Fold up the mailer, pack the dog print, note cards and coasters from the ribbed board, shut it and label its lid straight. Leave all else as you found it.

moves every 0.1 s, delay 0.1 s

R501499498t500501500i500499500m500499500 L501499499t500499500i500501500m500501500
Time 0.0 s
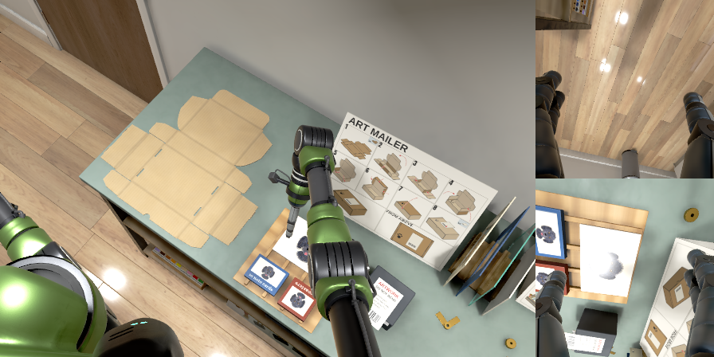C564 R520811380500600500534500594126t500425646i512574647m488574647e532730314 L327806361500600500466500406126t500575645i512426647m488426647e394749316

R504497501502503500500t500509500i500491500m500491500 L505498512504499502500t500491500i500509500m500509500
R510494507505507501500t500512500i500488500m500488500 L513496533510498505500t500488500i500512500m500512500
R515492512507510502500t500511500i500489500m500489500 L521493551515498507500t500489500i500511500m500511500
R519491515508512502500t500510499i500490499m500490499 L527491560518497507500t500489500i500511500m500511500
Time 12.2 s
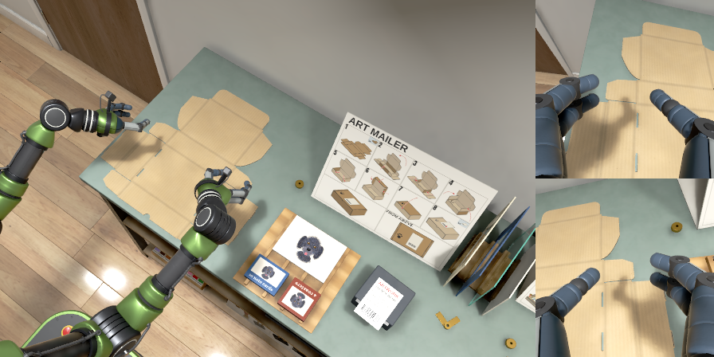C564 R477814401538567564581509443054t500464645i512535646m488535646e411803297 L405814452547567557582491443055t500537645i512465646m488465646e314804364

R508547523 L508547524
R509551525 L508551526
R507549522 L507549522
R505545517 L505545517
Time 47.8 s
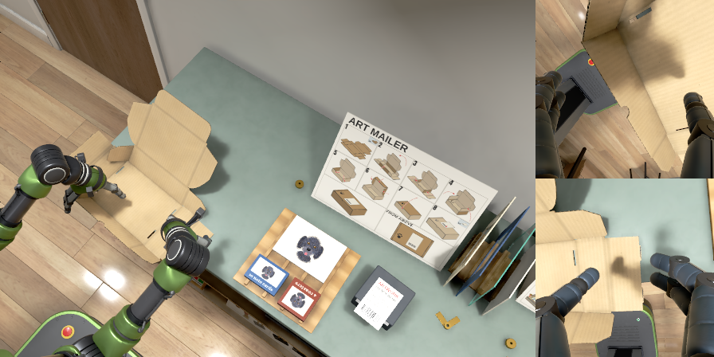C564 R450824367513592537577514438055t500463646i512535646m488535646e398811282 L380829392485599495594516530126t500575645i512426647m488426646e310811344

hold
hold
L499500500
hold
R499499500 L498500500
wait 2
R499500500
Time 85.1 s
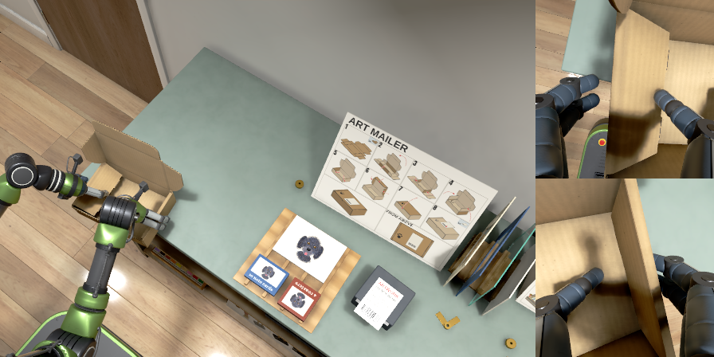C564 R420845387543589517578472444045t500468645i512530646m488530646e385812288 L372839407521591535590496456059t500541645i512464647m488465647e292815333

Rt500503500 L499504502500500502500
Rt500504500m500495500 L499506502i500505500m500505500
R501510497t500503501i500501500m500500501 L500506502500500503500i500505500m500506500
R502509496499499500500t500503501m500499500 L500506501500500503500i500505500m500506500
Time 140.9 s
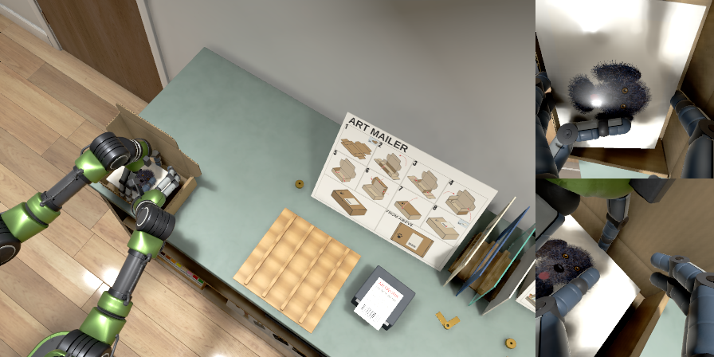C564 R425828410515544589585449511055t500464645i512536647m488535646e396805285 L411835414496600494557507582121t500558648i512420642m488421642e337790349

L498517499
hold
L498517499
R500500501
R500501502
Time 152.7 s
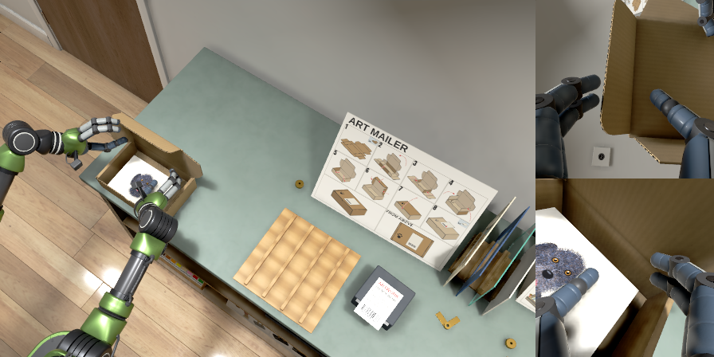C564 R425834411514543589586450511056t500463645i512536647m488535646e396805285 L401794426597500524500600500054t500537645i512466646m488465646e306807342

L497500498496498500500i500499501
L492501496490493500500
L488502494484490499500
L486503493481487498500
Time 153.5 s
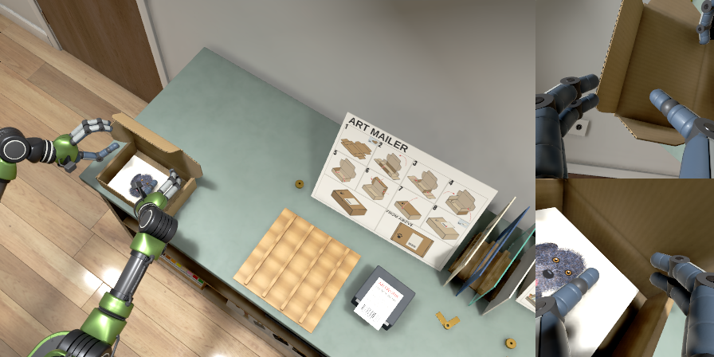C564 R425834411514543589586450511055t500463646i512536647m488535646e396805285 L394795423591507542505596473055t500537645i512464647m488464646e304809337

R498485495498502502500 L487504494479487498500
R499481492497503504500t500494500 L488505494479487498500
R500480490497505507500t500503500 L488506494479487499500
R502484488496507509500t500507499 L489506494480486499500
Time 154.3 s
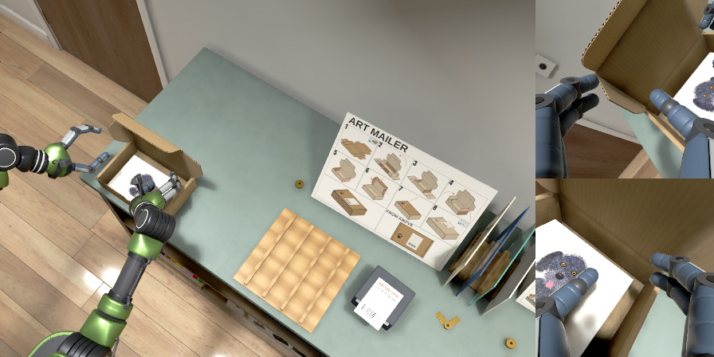C564 R426826405517553583593464504056t500462645i512536647m488535646e396805283 L387800421575528560524573436055t500537645i512465647m488464646e301811333

R503496486494510513500 L492509496479487498500
R503497486494509513500 L492509496480486498500
R503497487494509512500 L492509496480486498500
R503498487495510512500 L492509497479486499500
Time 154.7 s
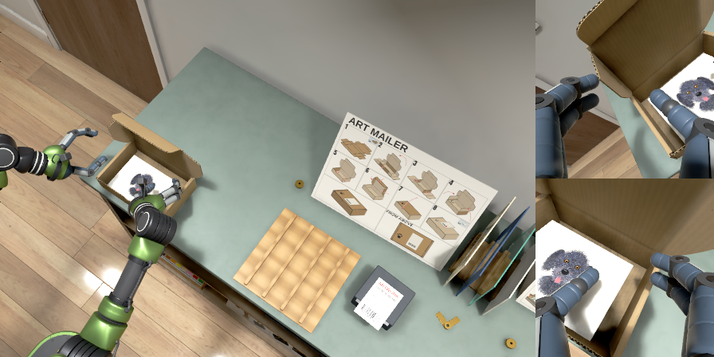C564 R427826401517561577597478495055t500463646i512536647m488535646e396806282 L384803420566541563536556425055t500537645i512465647m488464646e301811333

R503498488495510512500 L493509497479487499500
R503498488495511512500 L492508497479487499500
R502499489494510512500 L492509497480486498500
R502499489494511512500 L492508497480486498500
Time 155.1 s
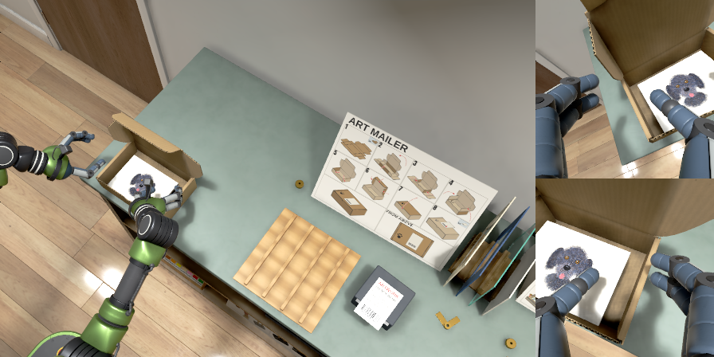C564 R428825397517568572598491485055t500463646i512536647m488535646e396806280 L381807419558555561548537421055t500537645i512465647m488464646e302811333

R501500489494511512500 L492509498480486498500
R501500489495511511500 L493509498479486498500
R501501489495511511500 L492509498479486498500
R501502489495511511500 L492509497479486498500
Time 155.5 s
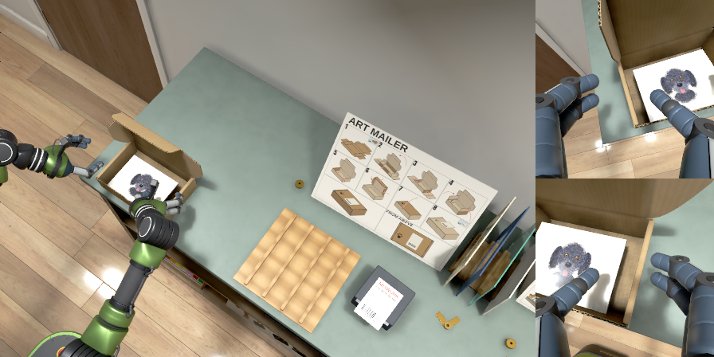C564 R429826394516574565596502473055t500463646i512536647m488535646e396807280 L379810419550567555561518423055t500537645i512465647m488464646e302810335

R501502490494511511500 L492509497479487498500
R501502490494511511500 L492509498479487498500
R501502490494511511500 L492509498480487499500
R501503490494511511500 L492510499480486499500
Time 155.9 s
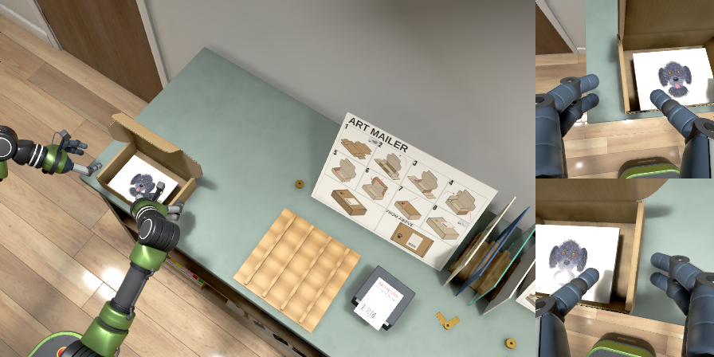C564 R429827391514580558591512461055t500463646i512536647m488535646e396807279 L376814418544578545573499431055t500537645i512465647m488464646e302810337

R500503491494511511500 L493511499480486499500
R500503491495512511500 L493513499479486498500
R500503491495512511500 L494515500479486498500
R500503491494512510500 L495520502480487498500
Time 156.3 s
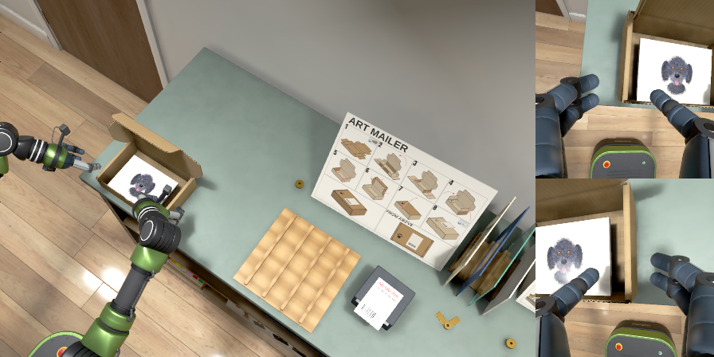C564 R429828388511586551583520449055t500463646i512536647m488535646e396807278 L374818417539586532582483446055t500537645i512465647m488464646e302809339

R500503491494511510500 L498525506484489499500
R501503491494511510500 L502530510489493499500
R501503492496509509500 L505528509
R500501495497506506500 L504518506
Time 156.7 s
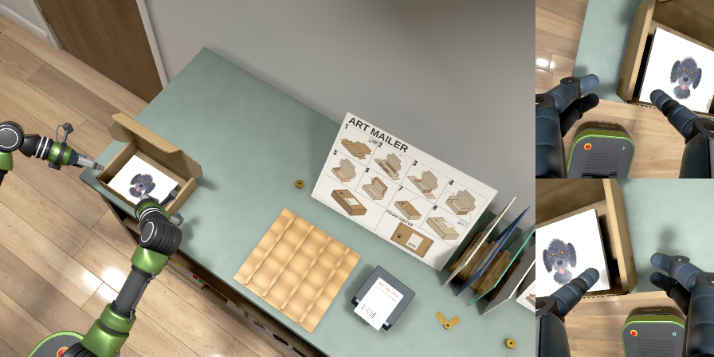C564 R429829385507590544573525437055t500463646i512536647m488535646e396808278 L373826420537591521588474459055t500537645i512465647m488464646e302808341

L502508502500499500500
R499499498
hold
hold
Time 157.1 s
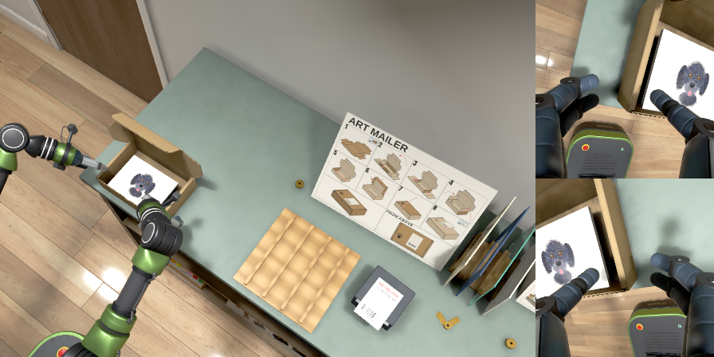C564 R429830384505591542570527434055t500463646i512536647m488535646e397808277 L374830421537591520588473461055t500537645i512465647m488464646e303808341

hold
hold
R500499498
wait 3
R502509502 L502507501
R504518504 L503514503
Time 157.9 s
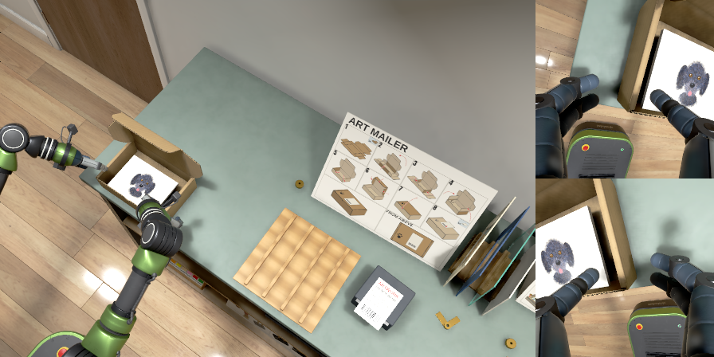C564 R429830384505591542570527434055t500463646i512536647m488535646e397808277 L374830421537591520588473461055t500537645i512465647m488464646e303808341

R504524505 L504519504
R503525504 L503520504
R501524502 L502519502
R500521500 L501518501
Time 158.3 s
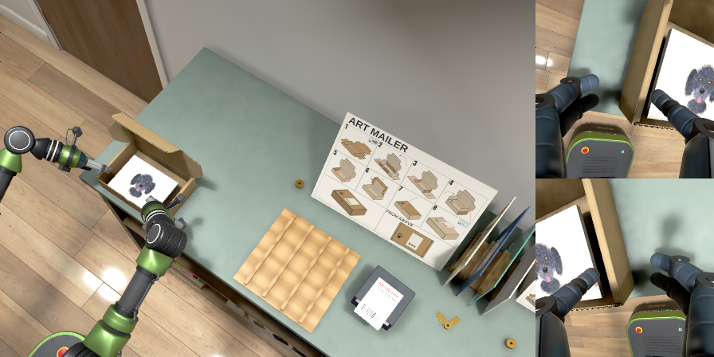C564 R431838386505591541570527434055t500463646i512536647m488535646e397808277 L375837422537591520588473461055t500537645i512465647m488464646e303808341

R498514500 L501516499
R497508501 L501514498
R496502502 L502509497
R496500502 L504505497
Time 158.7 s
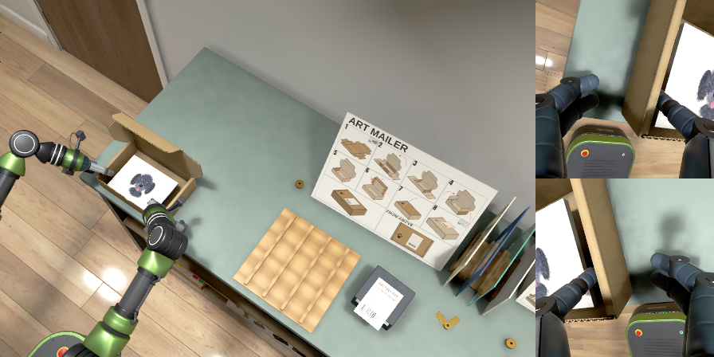C564 R430842386505591542570527434055t500463646i512536647m488535646e396808277 L376841422537591520588473461055t500537645i512465647m488464646e303808341

R499499503 L505501499
R501499504 L506500502
R504500505 L506499504
R505500506t500496500 L506499505t500504501
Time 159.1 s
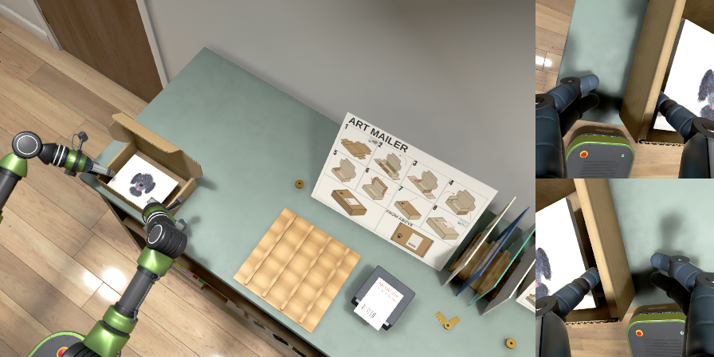C564 R430842387505591542570527434052t500466645i512536647m488535646e396808278 L377842423537591520588473461052t500534645i512465647m488464646e303808341

R505499506 L506499505
R504499505t500495500 L506498505t500505501
R503499504
Rt500494501 L503499501t500506500
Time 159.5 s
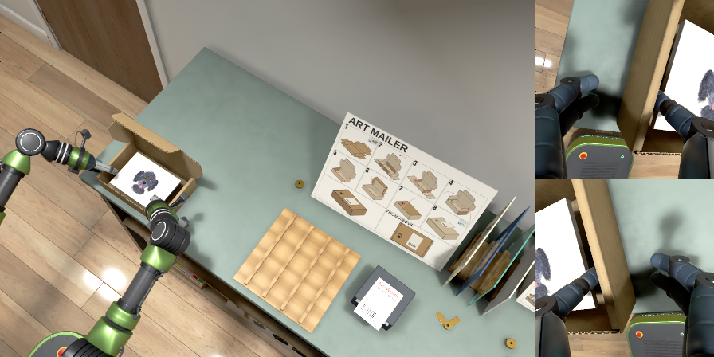C564 R432842389505591541570527434053t500466645i512536647m488535646e398807280 L379842425537591520588473461052t500534646i512465647m488464646e304807343

Rt500494501
Rt500493501 Lt500507500
hold
Rt500493501 Lt500508500
Rt500499500i500499500m500499500 Lt500501500i500501499m500501500
R499499499t500506499i500494499m500495499 L500498499t500494499i500506499m500505499
R500499499t500515497i500488498m500488498 L499498500t500485497i500512498m500511498
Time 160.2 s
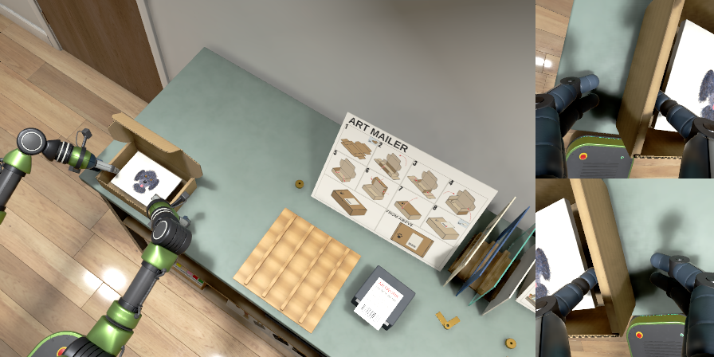C564 R432842389505591542570527434053t500465645i512536647m488535646e398806280 L379842425537591521588473461053t500534645i512465647m488464646e305807344

R501499498t500523493i500482496m500482496 Lt500478494i500517497m500517497
R502499498t500517495i500486497m500486497 L497499501t500483495i500514497m500515497
Rt500491502i500506502m500506502 Lt500509503i500494502m500495502
Rt500488503 Lt500512503
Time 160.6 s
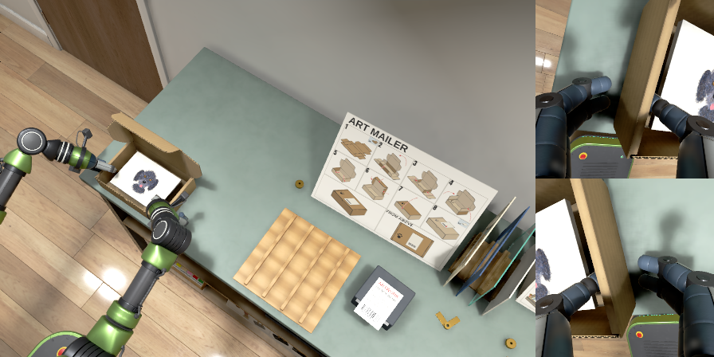C564 R432842389504591542570527434026t500477643i512520644m488520643e398806280 L380842425537591520588473460026t500523643i512480644m488479644e305807344

Rt500487503 L497499501t500513503
Rt500494502 Lt500506501
Rt500501500 Lt500499500
hold
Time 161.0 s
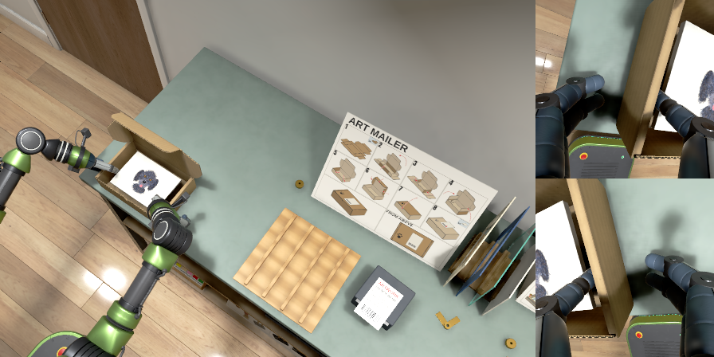C564 R433842389505591542570527434049t500464646i512531647m488531647e398806280 L379842425537591520588473461049t500535646i512470647m488469647e304807344

R499498498 L500498499t500497499
R499492498 L499492498
R498486497 L498486497
R498481496 L498481496
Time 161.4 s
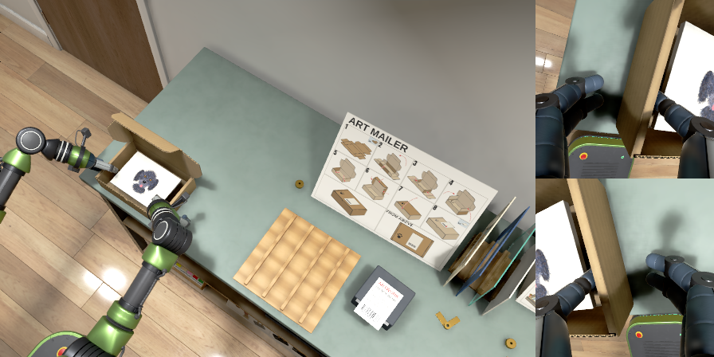C564 R433842389505591542570527434046t500467646i512531647m488531647e398806280 L379842425537591520588473461046t500532645i512469647m488469647e305807344

R497478495 L497478495
R495474492 L495474492
R493472490 L493472490
R494478491 L494478491
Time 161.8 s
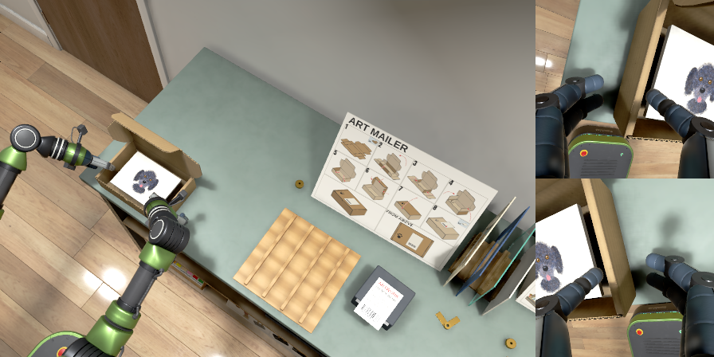C564 R432835388505591542570527434046t500467646i512531647m488531647e398806280 L378835424537591521588473461046t500532645i512469647m488469647e304807343

L496487494
hold
hold
hold
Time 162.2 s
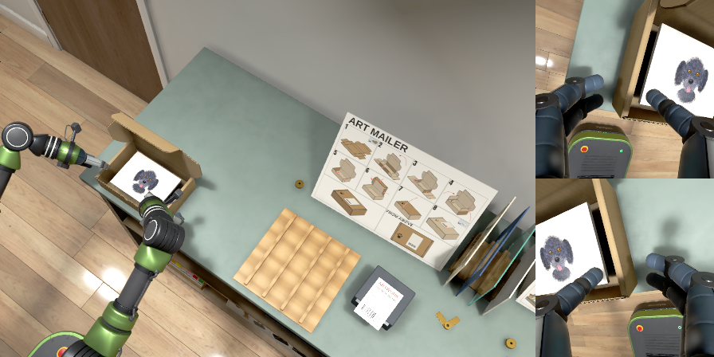C564 R430830386505591542570527434046t500467646i512531647m488531647e398807279 L376830422537591521588473461046t500532645i512469647m488469647e304807343

R500495499504498497500t500496500i500504500m500504500 L505498499505506500500t500504500i500496500m500496500
R501492498508497493500i500505500m500505500 L509497498510511501500t500505500i500495500m500495500
R502490498510495490500m500504500 L512497498513516502500
R502489498511495489500 L513497498515517502500
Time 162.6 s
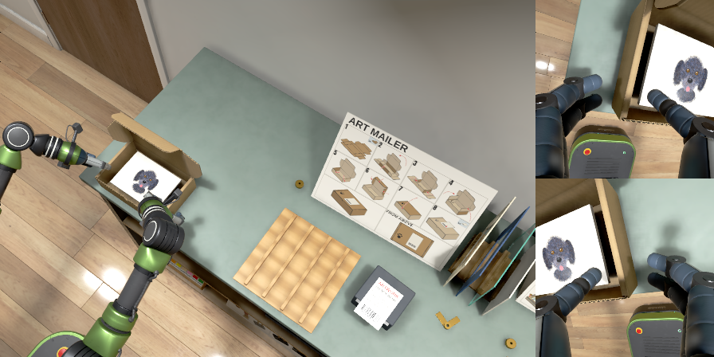C564 R431829386507589545572527436051t500465646i512533647m488533647e397807278 L378829422538590522586475455051t500535645i512467647m488467647e304807343

R502488498512495489500 L514497498515518502500
R502489498512495489500 L514497498515518502500
R503489499512494489500 L514496498515518502500
R503489499512494489500 L514496498515518503500
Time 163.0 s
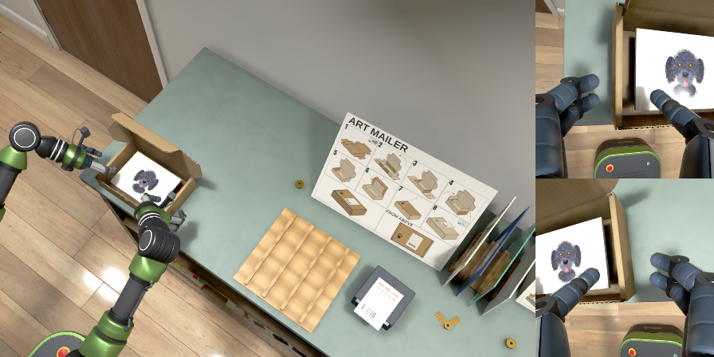C564 R432825386514581556578525443054t500464646i512535647m488535647e395809273 L382829422540587530576486436055t500537645i512465647m488465647e306806343

R503490500511494489500 L514497498515518503500
R504490500512494489500 L514497498515518503500
R504490501512494490500 L513497498515518502500
R505490502512494490500 L513496498515518502500
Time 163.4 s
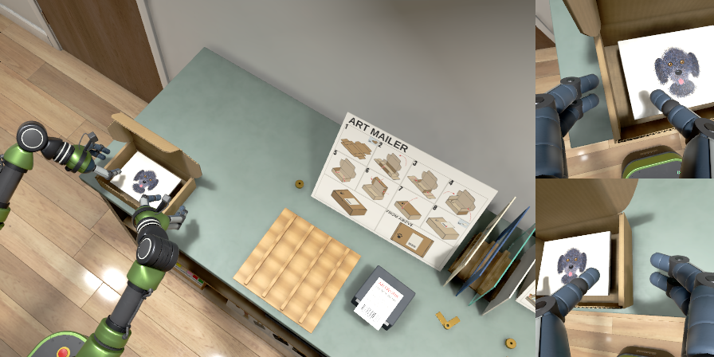C564 R433822386520571567585522452055t500464646i512535647m488535647e393811270 L387828422544582535561501421055t500537645i512465647m488465647e309805344

R506491503512494490500 L513496499515518502500
R506492504512493490500 L513497499515518502500
R507492505512493490500 L514497499515518502500
R508492505512493490500 L514497498515517502500
